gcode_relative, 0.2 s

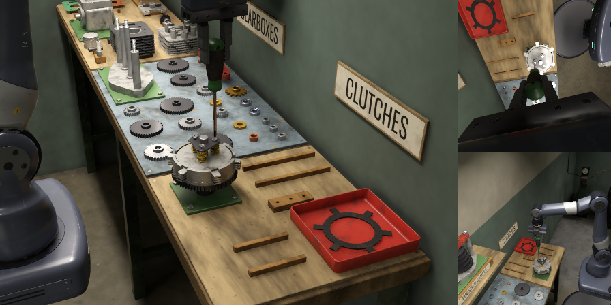R 465 95 308, -1 -1 -100, -99 -10 1, 31. Base. Camera 83 -880 715, 33 79 -51, 92 -39 0

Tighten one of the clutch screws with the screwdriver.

G91 G1 X1.2 Y-0.3 Z-0.1 A0.3 B0.3 C25.0 S21.3
